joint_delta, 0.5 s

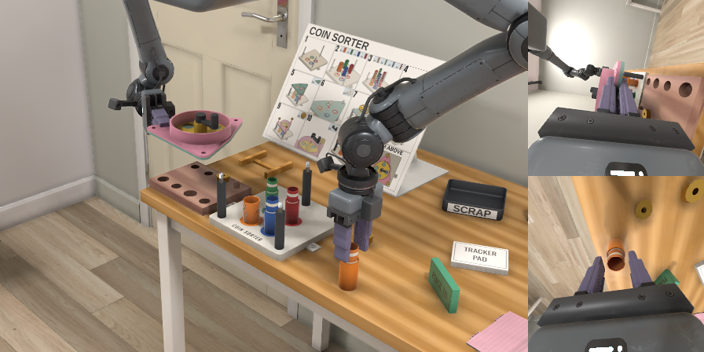R joints 52 55 -125 121 -32 -48 -134, 147 -249 69, 0 0 -100, 100 -1 0, 43. L joints 45 48 -126 59 -43 90 63, 169 309 127, -40 -92 -2, 0 2 -100, 9. Torso joints 691. Base. Camera -777 -927 770, 64 63 -44, 70 -71 2

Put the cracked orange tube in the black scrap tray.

R544490546605310472683500 L501497493497506511496491 B500500500
